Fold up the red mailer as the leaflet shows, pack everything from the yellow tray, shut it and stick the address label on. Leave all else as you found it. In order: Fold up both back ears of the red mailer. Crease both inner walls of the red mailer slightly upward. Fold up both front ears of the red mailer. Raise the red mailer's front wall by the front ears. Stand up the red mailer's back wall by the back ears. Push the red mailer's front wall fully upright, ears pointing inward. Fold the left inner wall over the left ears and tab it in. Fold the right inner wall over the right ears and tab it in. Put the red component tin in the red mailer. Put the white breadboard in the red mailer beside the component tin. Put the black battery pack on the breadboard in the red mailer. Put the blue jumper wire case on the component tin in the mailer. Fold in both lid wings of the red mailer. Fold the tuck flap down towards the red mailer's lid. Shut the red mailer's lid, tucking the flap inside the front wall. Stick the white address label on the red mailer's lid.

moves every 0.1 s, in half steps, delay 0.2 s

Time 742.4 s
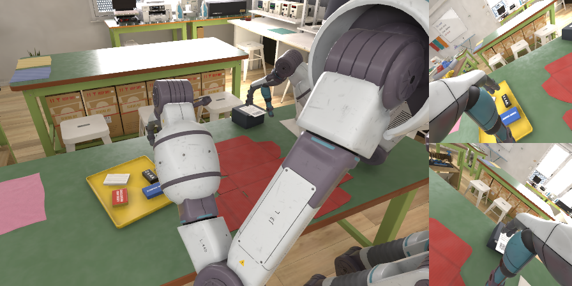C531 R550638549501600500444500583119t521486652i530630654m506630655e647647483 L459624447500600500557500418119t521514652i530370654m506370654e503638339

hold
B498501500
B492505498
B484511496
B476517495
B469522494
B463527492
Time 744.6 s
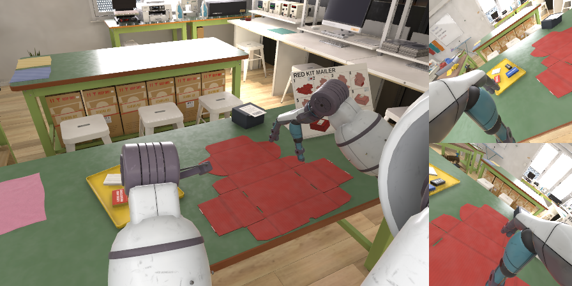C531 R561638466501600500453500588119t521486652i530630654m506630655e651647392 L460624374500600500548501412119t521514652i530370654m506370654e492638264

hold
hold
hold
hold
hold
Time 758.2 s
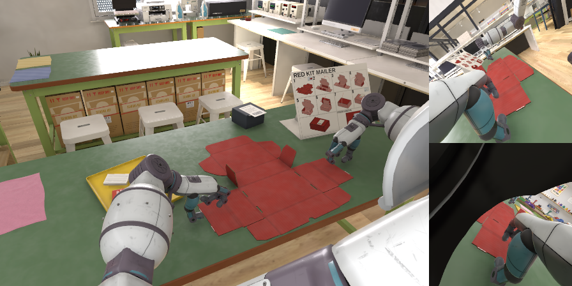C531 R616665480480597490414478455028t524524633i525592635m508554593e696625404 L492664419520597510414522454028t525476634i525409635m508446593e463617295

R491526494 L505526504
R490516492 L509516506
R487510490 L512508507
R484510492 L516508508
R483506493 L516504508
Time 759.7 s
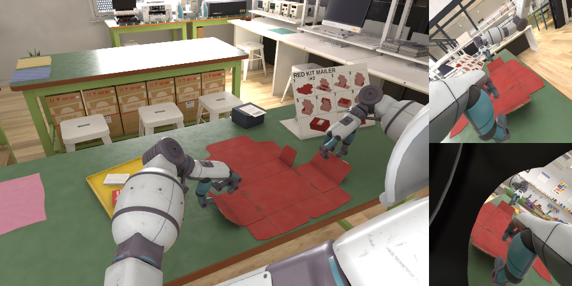C531 R606655474481598491413479455027t523525632i525592635m508554593e694626404 L501654424519598510413521455027t523474632i525409635m508446593e464617301

R547490480t501498502 L489490453t501502502
R547492458t500497502 L505492438t501504502
R534496430t500497501 L539498429e490490434
R518502410 L563500432t500502500
R502514406t500499500 L574514443
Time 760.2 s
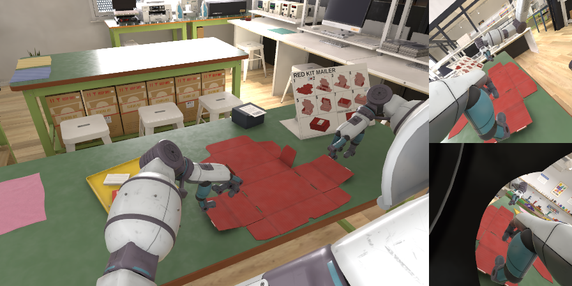C531 R613653469480598490413478455026t524527633i525592635m508554593e702625399 L501652416520598510413522455026t524473633i525409635m508446593e462616292

R492530415 L573530456
R479548438 L564548480
R473560459 L548558497
R478548479 L531546504
R489524489 L516524502
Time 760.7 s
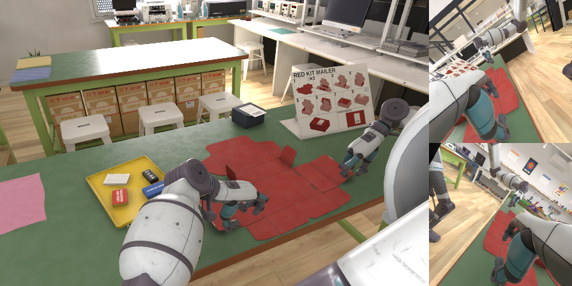C531 R613658447481598491413478455027t524525633i525592635m508554593e711629383 L519657403519598510413522455027t524475633i525409635m508446593e464618280

R495506496 L506508502
R499502497
L498500499
hold
hold
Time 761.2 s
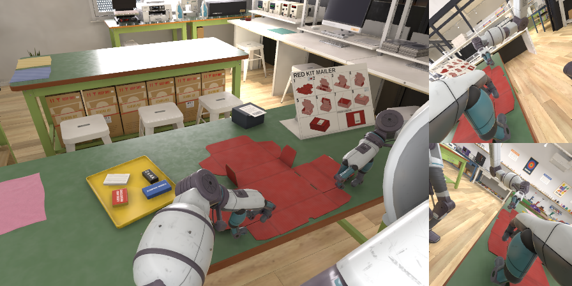C531 R610665444480598490413478455027t524525633i525592635m508554593e709631380 L523664403520597510413522455027t524475633i525409635m508446593e467621281

hold
R496512499 L502512501
R493524497 L504524501
R491530494e487514489 L506530502
R491526496 L505526504
R488516493 L510516506
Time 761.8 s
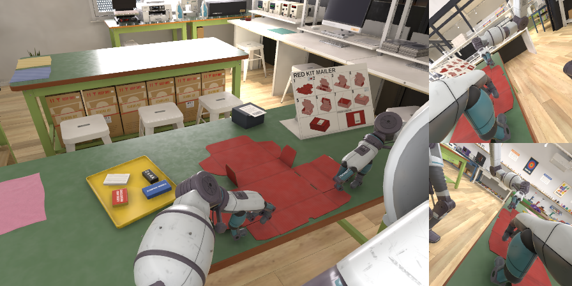C531 R610667444480598490414478455027t524525633i525592635m508554593e708632380 L523667403520597510413522455027t524475633i525409635m508446593e468622280

R480510490 L518506509
R475508488t500499501 L523506511t500500501
R477504489 L522502511
R482490491 L516486508
R486472492 L514470508
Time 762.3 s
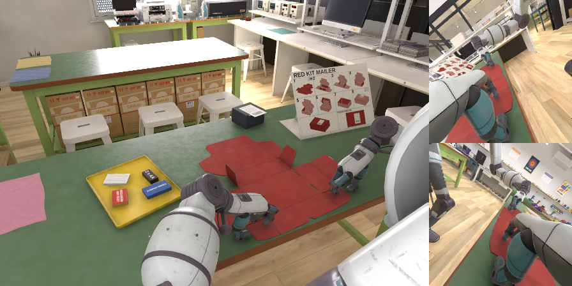C531 R606670442481598490413479455027t524525633i525592635m508554593e706634379 L527669405519598510413522455028t524475633i525409635m508446593e469624283

R484460492 L518458509
R478456489t500504498 L522456509
R474462485t499505498 L527460513t498495497
R467468481t499506497 L535466516
R461476478t499506497 L540474518t499494497
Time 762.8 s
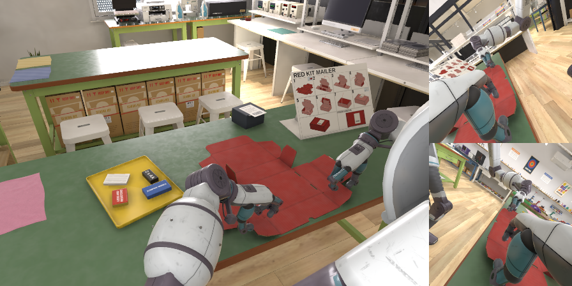C531 R603662441481598491413479455032t525521635i525592635m508554593e706633381 L529662407519598510413521455031t525479635i525409635m508446593e468623285

R455486478t500506498 L543486521t499495498
R451500477 L548498525t499497500
R447510475497500503500e467524491 L552508527
R447522475494500509500t501498504e464530482 L551520529503500493500t500502503
R447534475490500513500t501495506e464532471 L549532528506500485500t500505505
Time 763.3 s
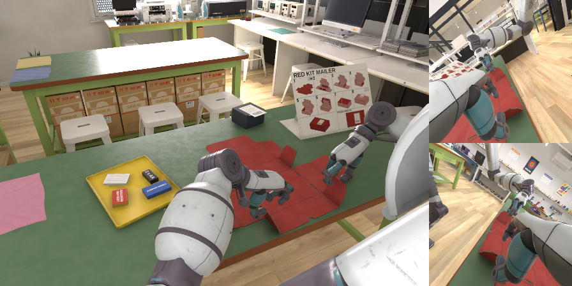C531 R595654436481598491413479455023t523529629i525592635m508554593e702634383 L538653411519598510413522455023t524471629i525409635m508446593e470624293

R455540478487500523500t501491506 L544538526509502476500t501508507
R462524483486500531500t500495503 L537524521516500470500t501505504
R472532483485500533500 L530530512517500468500
R484532487486500529500t500498501 L519530505515500472500
R509496504498500506500 L491498494504498495500t500501500
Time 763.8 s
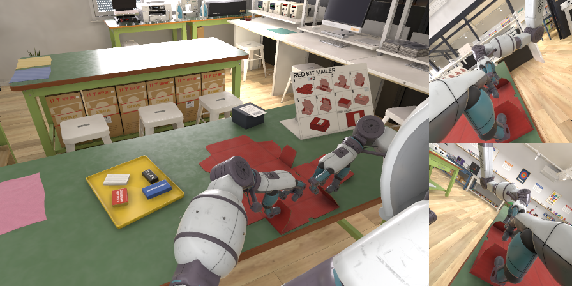C531 R582659430467593483417463458028t524525634i525592635m508554593e694642376 L550659418533593516417537457028t524475634i525409635m508446593e479632295

R537454515507500481500 L467456481491498518500
R552428516516500470500t501500499 L459428469486500531500t500500499
R553430508515500467500t500501499e547456549 L463430462483500532500t500499499
R549428500515500467500e542456551 L469430460483500532500
R544434498514500469500t500501499e537456549 L472434461484500530500t500499499
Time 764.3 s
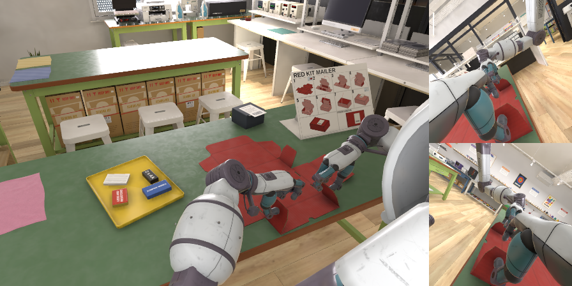C531 R586654431468593484417464457029t524523635i525592635m508554593e698639378 L547654415532593517417536457029t524477635i525409635m508446593e476630292

R529460498510500480500 L482458476488500519500
R511484500
L500502500497502501500
hold
L500500500
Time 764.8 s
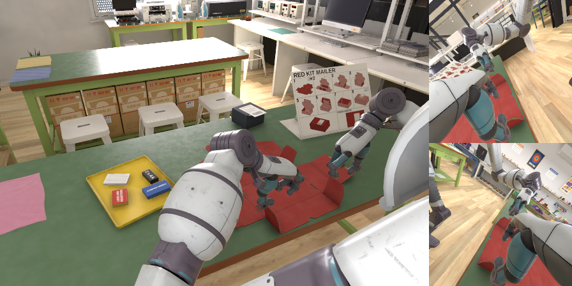C531 R596642431488599494412486455028t524524633i525592635m508554593e705631387 L541641407513599507412514454028t524476633i525409635m508446593e466620296

Lt500501504i500496506m500500504
Lt500510514i500485516m499498522
Lt500524519i502472518m498475547
Lt498532513i504469510m497435553
Lt499525505i505483503m499437535
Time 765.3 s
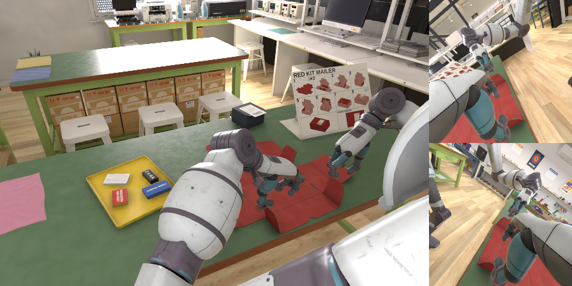C531 R596642431488599494412486455028t524524633i525592635m508554593e705631387 L541641407512599507412514455034t524479639i524402644m508446601e466620296

Lt498513500i504494499m500458511
Lt499505499i502498499m500479500
Lt499502499
hold
Rt500499503i500503505m500500502 Li500499500m500498500
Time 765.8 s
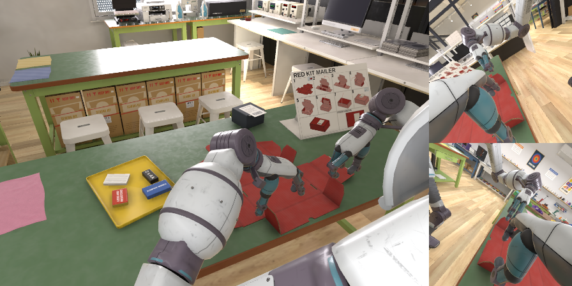C531 R596642431488599494412486455028t524524633i525592635m508554593e705631387 L541641407512599506412514455117t522512652i530372654m506376655e466620297

Rt500491513i500513515m499504521
Rt502477519i502527518m498520545
Rt500468515i504529512m498558555
Rt498473505i505522502m499569536
Rt496485499i504509499m500551513
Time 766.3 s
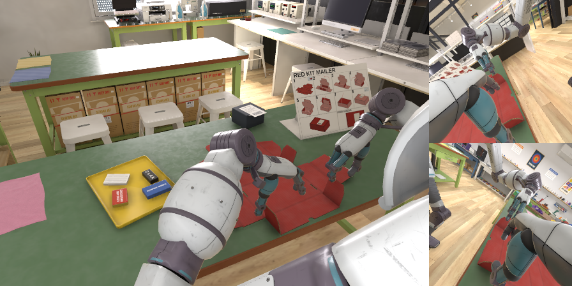C531 R596642431488599494412486455049t525514647i524608651m507558618e705631387 L541641407512599506412514455119t522513652i530370653m506370654e466620296

Rm500524500
hold
hold
hold
R503504499510500502500t500506501i500501500m500498500 L501504498506500507500t500493501i500505501m500502500
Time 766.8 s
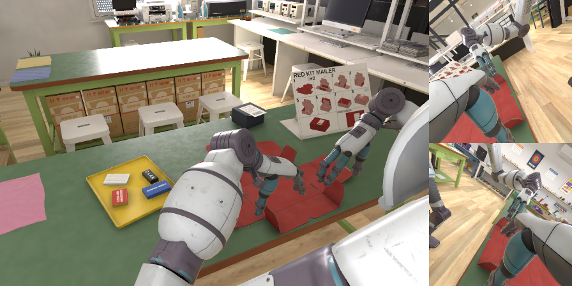C531 R596642431488599494412486455119t521487652i530626655m506629654e705631387 L541641407512599506412514455119t522513652i530370653m506370654e466620296

R505506498520502504500t500509501i500497500m500494500 L501506496515498512500t500489501i500509501m500505500
R507508494524502505500t500511501i500493500m500491500 L501508492519498516500t500488501i500511501m500508500
R507508494524502505500t500511500i500491500m500490500 L502508490519498516500t500489500i500510500m500510500
R506510496524502505500t500511500i500491499m500490500 L500508494519500516500t500490500i500510500m500511500
R505510498526502506500t500511500i500490500m500490500 L500510496519500516500t500489500i500510500m500511500
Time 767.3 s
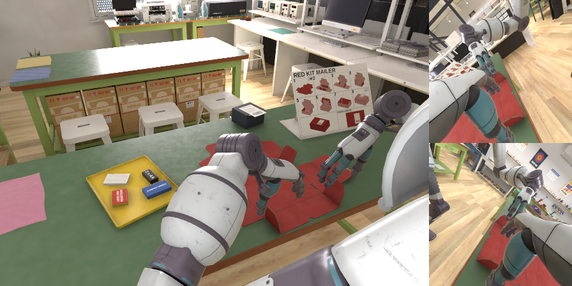C531 R597643431485599505412489454107t522496653i530622655m506624654e708631383 L541642407505599515412511455105t522503653i530380655m506375654e465620293

R505510498526502506500t500510500i500490500m500489500 L500510496519498516500t500489500i500510500m500511500
R506508496524502505500t500511500i500490500m500489500e516508453 L502508494519498516500t500489500i500510500m500511500
R506508496523502507500t500511500i500489500m500489500 L503510493519498516500t500489500i500511500m500511500
R504510495524502505500t500510500i500489500m500489500 L500510494519498516500t500490500i500511500m500510500
R505512498526502506500t500509500i500489500m500489500 L500512496519500516500t500491500i500511500m500510500
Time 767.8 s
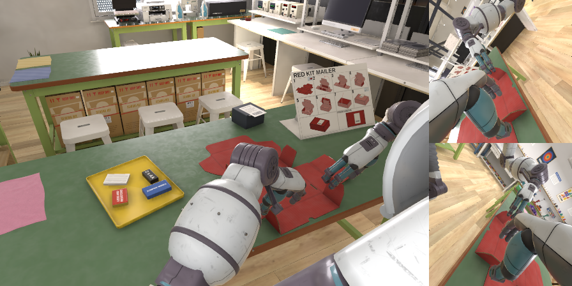C531 R598645431481594527411495454073t522512653i530606655m506607654e714631372 L540645406490594531411505455071t522486653i530396655m506393654e466620287

R505514498526502506500t500508500i500489500m500489500 L499512497520500514500t500492500i500511500m500511500
R502518501521502506500t500508500i500490500m500489500 L498518499516498513500t500492500i500505500m500511500
R499522504517502507500t500502500i500495500m500495500 L496522505515498510500t500499500i500505500m500505500
R496528509515500506500t500502500i500497500m500496500 L496526511514500508500t500498500m500504500
R495530513515500506500t500499500i500499500m499500500e494510465 L493530512514500508500t500501500i500502500m500501500
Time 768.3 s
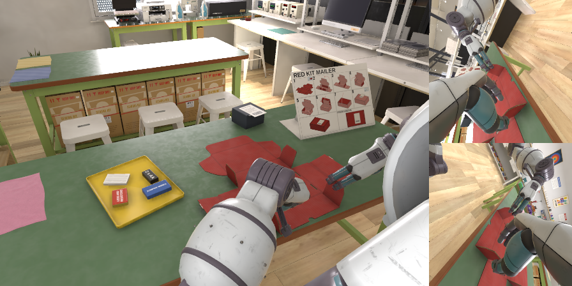C531 R599648432476585546411500455042t522527653i530588655m506589654e718632359 L539647406477586546411501454041t522472653i530412655m506410654e469623279

R494532515513500505500t500505499i500496499m500498500e492512467 L493532512514500508500t500492499i500505499m500503500
R495530513513500505500t500501500i500499500m500499500 L495530513512500507500t500499500i501500500
R497518507t500501500i500499500m500499500 L497518507t500497500i500502500
Rt500507499i500496499m500498499 L499506502504500501500t500502500i500498500
Rt500501500i500501500m500500501 Lt500501500
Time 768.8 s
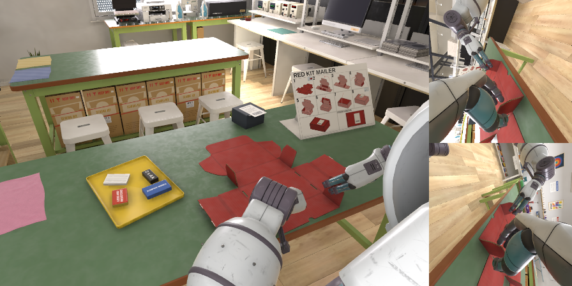C531 R597655435472578556411500455034t522530653i530584654m506586654e717635350 L537655409471578556411500454031t522468653i530417654m506414654e472625274

Rm500500501 Li500498500
Rt500499501i500501501m500500501 Lt500500501i500501500m500501500
Rt500503500i500496500m500495499 Lt500496500i500504500m500505500
Rt500505500m500494499
Rt500505500i500495500m500494500 Lt500495500i500504500m500505500
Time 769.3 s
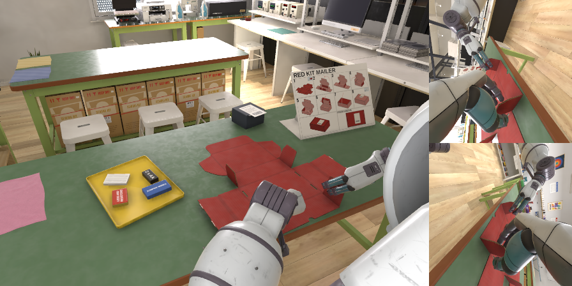C531 R597656436471577557411501455033t521531653i530585654m506585655e717635350 L537655410470577557411500454034t522469653i530415654m506415654e473626273

Rt500504500i500496500m500496500 Li500504500m500505500
Rt500504500i500496500m500495500 Lt500497500i500504500m500505500
Rt500504500i500495500m500495500 Lt500496500i500504500m500505500
Rt500504500i500496500m500495500 Lt500496500i500504500m500505500
Rt500504500i500495500m500495500 Lt500496500i500504500m500505500
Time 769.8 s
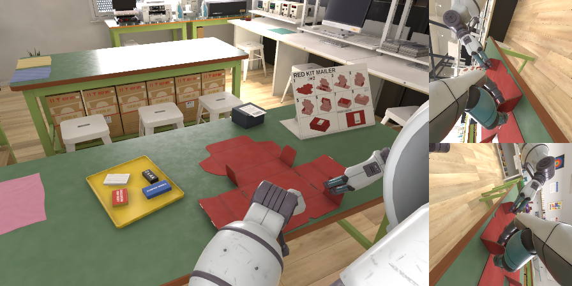C531 R597656436471577557411501455019t522538653i530577654m506577654e717635350 L537656410470577557411500454020t522463653i530422654m506423654e473626273

Rt499504500i500495500m500495500 Lt499496500i500504500m500505500
Rt499504500i500495500m500495500 Lt499496500i500504500m500505500
Rt500504500i500495500m500495500 Lt500496500i500504500m500505500
Rt500504500i500495500m500496500 Lt500495500i500504500m500505500
Rt500501500i500499500m500499500 Lt500495500i500504500m500503500
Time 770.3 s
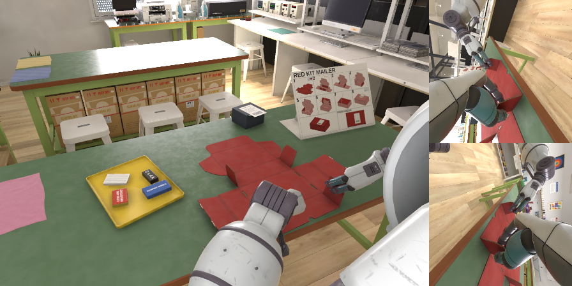C531 R597656436471577557411501455005t521544653i530570655m506569655e717635350 L537655410470577557411500454007t521457653i530428654m506431655e473626273

R500502500t501511496i500493497m500498498 Lt500499500i500505500m500501500
Rt503523491i500486493m500494496 Lt500494498i500503499m500503499
Rt504530487i499480491m501491495 Lt502483494i499509496m500506497
Ri499480491 Lt503472488i499515492m501510494
Ri499480491m501491496 Lt504469487i499518491m501511494
